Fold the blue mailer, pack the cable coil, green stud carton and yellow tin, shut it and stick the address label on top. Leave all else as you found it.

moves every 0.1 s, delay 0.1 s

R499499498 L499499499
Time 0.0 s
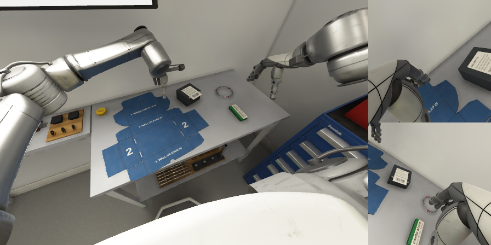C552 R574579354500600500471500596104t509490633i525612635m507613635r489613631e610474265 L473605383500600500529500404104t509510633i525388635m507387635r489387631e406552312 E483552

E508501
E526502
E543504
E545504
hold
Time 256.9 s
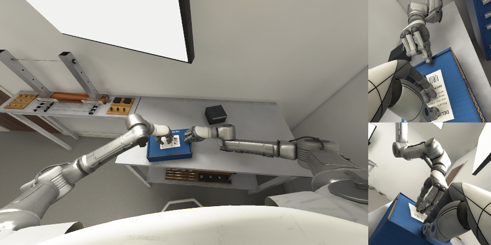C553 R504666341433574502426433503000t518545634i518557636m507547580r489543571e616608295 L473666339499600500407499464017t516466634i525433636m507434636r489432631e387620272 E494553

R498506499t500501499i501494498m500500497r500500497 Li501498501
R498506499t500501499i501492497m500500497r500501497
R497506499t500502499i501491497m500500497r500500497 Li501498500
Rt500501500i502491497m500500497r500501497 Li500498500m500500501
R497505499m500500497
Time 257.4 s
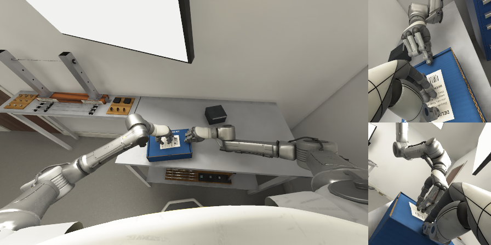C553 R504667341433574502426433503000t518548632i517558636m507547574r489544566e615609295 L472667339499600500407499464017t516466634i525433635m507432635r489432631e386620272 E494553

Rt500499500m500500497r500501498 Li500498501
Ri501491497m500501498r500501498
R497505499 L495509492m500500501
R497507499t500498500m500500499 L495505483497499503500
R497508499i502492498r500501500 L501504482i501499501
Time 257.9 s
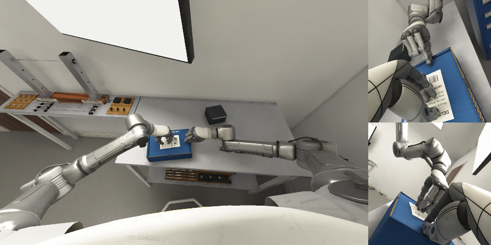C553 R504668341433574502426433503000t518548631i518559636m507548570r489545562e615609295 L472667338498600500407498464017t516466634i525432635m506433635r489432631e386621271 E494553

R497508499 L511504490
Rt499496501 L518505497
R497508499t499495501i500491497 L520505500i501495502m500497502
R497509499i500492497 L520505502m500495503
R497509498i501492498 L521505502i501492503m500494503
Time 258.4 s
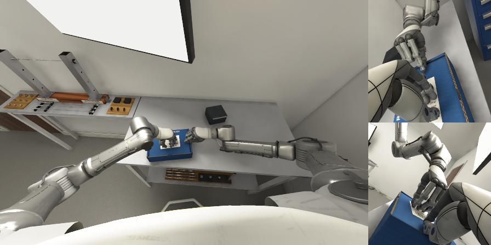C553 R504668342433574502426433503000t519550629i519560637m507548569r489546562e615609295 L479667334496600498407495464013t516466634i525438634m506437634r489432631e391623272 E494553

R497509498t499494502 L516505505t500499500i501490503m500493503
Rt499493502i501493498 L506505511i501489503m500492503
R497509498 L499505516i502488503m501491503
L496505520i502487503m501491503
Rt499492502 L491506516i501488503m501492503
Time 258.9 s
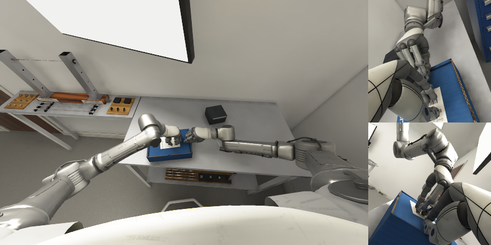C553 R504669342433574502426433503000t519551627i518560637m507548569r489546562e614610295 L485667339496600498407495464013t516466635i525437635m506435634r489432631e397624278 E494553

R497509498i501493498 L483506507i501488503m500492504
R498509498t499493503i501492498 L477506501m500494503
R498509498t499494504i501491498 L474507499m499498502
R498510498i501489497 L473508498i498502499m499501501
Rt499494505 L473507497i498508498m499503500
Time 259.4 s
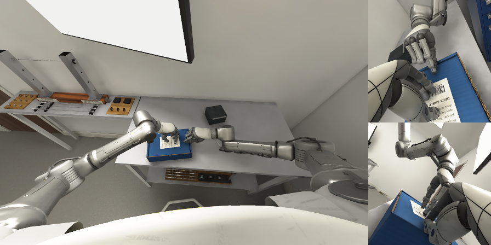C553 R504669342433574502426433503000t519552627i519561637m507548569r489546562e614610295 L478666343498600498407497464027t516466635i527420638m507427637r489432631e392621278 E494553

Ri501487496 L478507497i498510498m500504500
Rt499494504 L487507498i499507499m500505500
Rt499494504 Li500505499m500505500
Lm500505500
Rt499494504 Lm500504500
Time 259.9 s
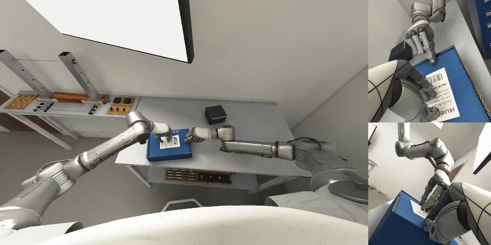C553 R504669342433574502426433503000t520554628i518563638m507548569r489546562e614610295 L471666342497600499407497464019t516466635i525432636m506430636r489432631e387619275 E494553

R497499497500501498500t498491505i501488497m500500501r500499500 L494496498t499503500i500497500m500499500r500497500
R499482497500503497500t496479506i499501499m500499505r500498504 L492479497499499501500t499507500i500493500m500494501r500493500
R505473496499506495500t494468505i498518499m500500507r500497507 L485470494501496499500t498510500i500490500m500489500r500491500
R515475494498509492500t495470502i498525500m500500507r500498507 L473476487503494496500t498511500i500490500m500488500r500490500
R520482492498510490500i499523499m500500502r500500505 L464486483503492494500t498511499i500490500m500489499r500489500
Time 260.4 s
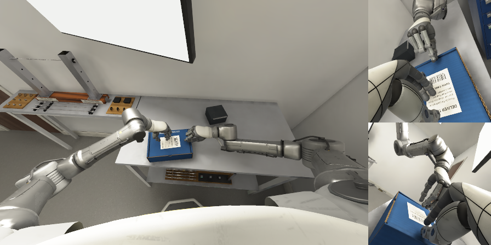C553 R506663340437577504423437507005t516535634i517565638m507547574r489544566e620605292 L469659340497600499408496462030t515472635i525426636m507427636r489426631e384616272 E494553

R520487492497511489500i500509498m500500502 L460490482503491493500t499508500i500492500m500492500r500491500
R519489494497511489500m500500502 L460491483504491493500t499505500m500495500r500495500
R519489495497511489500m500500503 L460492484504491494500m500498500
R519489495497511488500 L460492484504491494500e477488454
R520490495497511488500 L460491484504491494500e479485454
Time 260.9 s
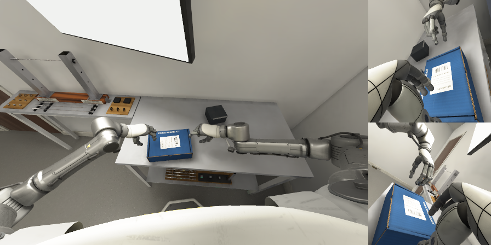C553 R517656338455589511415454527034t513516634i516585635m507547579r489544571e632592289 L449653332508599506415510448053t513484634i525415636m507414636r489414631e368611250 E494553

R520489495497511489500 L460491484504491494500e481481455
R519489495497511489500 L460491483503491493500e483478456
R515492495498509491500 L470493487503493495500e488482467
R508496497499505495500 L485497493
L497500498500499500500
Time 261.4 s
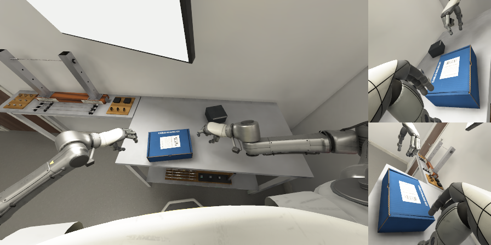C553 R528651336477596513415473546034t513516634i516585635m507547580r489544571e638578291 L429648325518597515427524436054t513484634i525415636m507414635r489414631e358602227 E494553

hold
R500500500 L501500500
hold
hold
R500499497 L500500498
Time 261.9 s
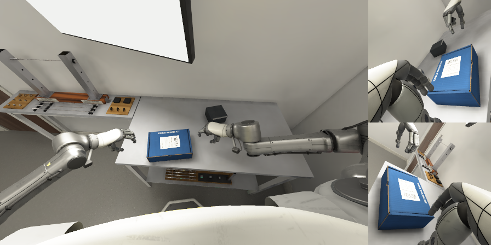C553 R529651336478597512416475547034t513516634i516585635m507547580r489544571e638577291 L428648325518597515427524436054t513484634i525415636m507414635r489414631e358601225 E494553

hold
L501500499
hold
hold
hold
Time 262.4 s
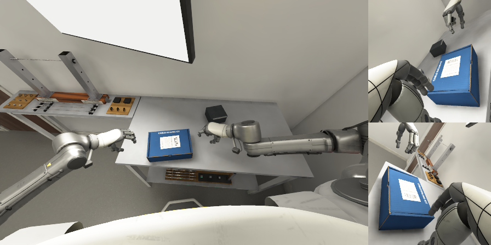C553 R529651335478597513416475547034t513516634i516585635m507547580r489544571e638577291 L428649325518597515427524436054t513484634i525415636m507414635r489414631e358601226 E494553

hold
hold
hold
hold
hold
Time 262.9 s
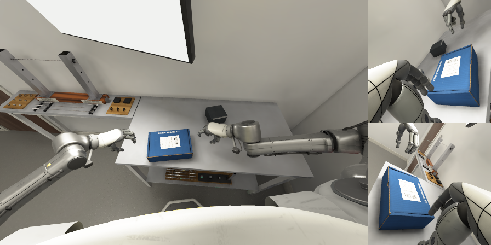C553 R529651335478597513415475547034t513516634i516585635m507547580r489544571e638577291 L429649325518597515427524436054t513484634i525415636m507414635r489414631e358601226 E494553

done
